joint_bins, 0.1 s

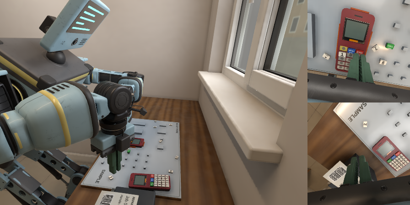R joints 134 59 -90 114 -82 96 -94, 477 -289 114, 0 0 -100, 52 86 0, 6. L joints 119 10 -86 104 85 -95 -88, 430 -26 39, 0 0 -100, -2 -100 0, 3. Torso joints 282. Base. Camera 613 -682 460, -8 94 -34, 99 10 4

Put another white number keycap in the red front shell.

128 128 128 128 128 128 128 18 130 128 130 128 130 126 128 15 128 128 128 128
